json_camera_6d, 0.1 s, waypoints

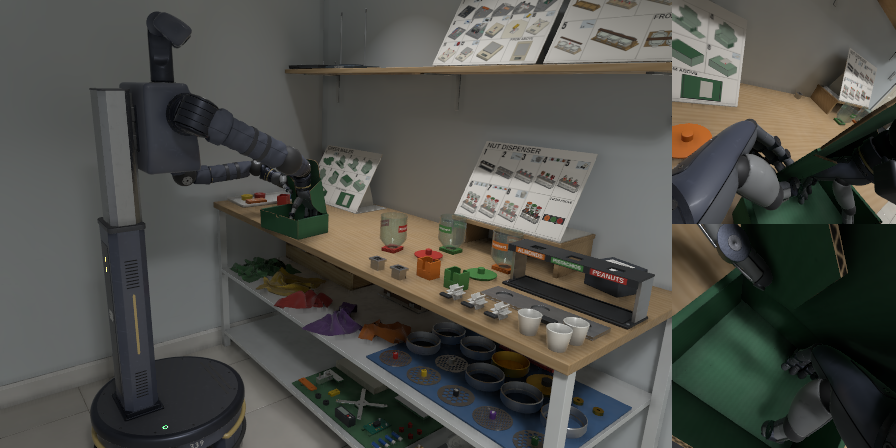R -151 -7 2064, -34 94 -11, 57 29 76, 74, tips 15 2 124, 21 91 126, 4 92 126, -12 92 122, -28 94 108. L -168 -136 2158, 42 67 -62, -87 11 -47, 10, tips 16 -26 123, 21 -50 123, 4 -52 125, -12 -54 121, -28 -89 109. Base. Camera 1354, 2 -96 -26
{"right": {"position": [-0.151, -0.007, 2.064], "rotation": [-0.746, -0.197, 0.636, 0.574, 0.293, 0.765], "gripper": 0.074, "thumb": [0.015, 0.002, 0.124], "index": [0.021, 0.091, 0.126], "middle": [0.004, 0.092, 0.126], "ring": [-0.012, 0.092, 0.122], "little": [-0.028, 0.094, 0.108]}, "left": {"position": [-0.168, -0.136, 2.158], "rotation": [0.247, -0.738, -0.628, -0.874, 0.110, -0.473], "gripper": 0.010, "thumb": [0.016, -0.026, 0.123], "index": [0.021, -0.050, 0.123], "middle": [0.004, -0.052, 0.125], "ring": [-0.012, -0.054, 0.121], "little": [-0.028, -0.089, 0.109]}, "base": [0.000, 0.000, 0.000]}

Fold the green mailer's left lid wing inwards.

{"right": {"position": [-0.152, 0.009, 2.064], "rotation": [-0.746, -0.186, 0.640, 0.570, 0.319, 0.757], "gripper": 0.086, "thumb": [0.015, 0.003, 0.124], "index": [0.022, 0.115, 0.120], "middle": [0.004, 0.094, 0.126], "ring": [-0.012, 0.092, 0.122], "little": [-0.028, 0.094, 0.108]}, "left": {"position": [-0.167, -0.135, 2.159], "rotation": [0.255, -0.736, -0.627, -0.874, 0.103, -0.475], "gripper": 0.000, "thumb": [0.018, -0.051, 0.115], "index": [0.018, -0.029, 0.114], "middle": [0.005, -0.035, 0.118], "ring": [-0.012, -0.052, 0.120], "little": [-0.027, -0.088, 0.110]}, "base": [0.000, 0.000, 0.000]}
